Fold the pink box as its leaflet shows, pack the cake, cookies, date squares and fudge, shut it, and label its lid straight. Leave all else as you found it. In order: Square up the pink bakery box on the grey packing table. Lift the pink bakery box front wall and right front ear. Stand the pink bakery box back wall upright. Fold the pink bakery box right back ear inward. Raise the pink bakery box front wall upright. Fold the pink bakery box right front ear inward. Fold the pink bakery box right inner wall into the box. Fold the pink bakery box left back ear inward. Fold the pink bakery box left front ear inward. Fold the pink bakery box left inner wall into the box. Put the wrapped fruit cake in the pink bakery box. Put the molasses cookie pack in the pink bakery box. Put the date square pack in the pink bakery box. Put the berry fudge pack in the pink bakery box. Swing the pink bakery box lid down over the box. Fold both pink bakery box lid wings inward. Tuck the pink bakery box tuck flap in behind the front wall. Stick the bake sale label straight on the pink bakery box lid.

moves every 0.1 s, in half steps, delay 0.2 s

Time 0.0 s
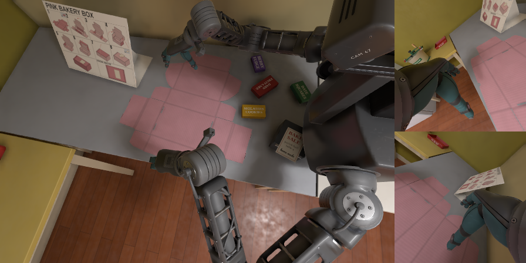C571 R471648368501600500402501519096t515488623i521606624m504606625r487607622e545661407 L471644273500600501598500481096t515512623i521394624m504394625r487393622e522637190

hold
R500498500 L500498500
R500490500e500490500 L500490500e500490500
R500478500e500478500 L500478500e500478500
R500468500e500468500 L500468500e501468498
R500462500e500462500 L500462500e500462500
R500452500e498456499 L500454500e499458502
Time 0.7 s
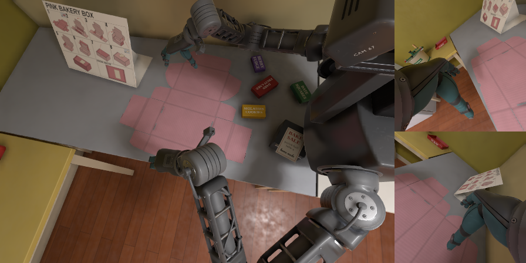C571 R471644368501600500402501519096t515488623i521606624m504606625r487607622e545657407 L471640273500600501598500481096t515512623i521394624m504394625r487393622e522633190

R500448500e497452498 L500448500e498454503
R500450500e497452500 L500450500e499454502
R500460500e500458500 L500458500e500458500
R500458500e500458500 L500458500e500458500
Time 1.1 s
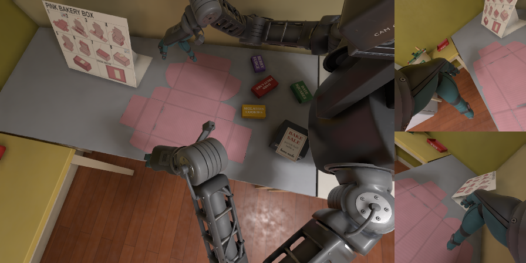C571 R471635368501600500402501519096t515488623i521606624m504606625r487607622e544649407 L471631273500600501598500481096t515512623i521394624m504394625r487393622e521625190

R500460500e500458500 L500460500e500458500
R500460500e500460500 L500460500e500460500
R500462500e500462500 L500462500e500460500
R500462500e500462500 L500462500e500462500
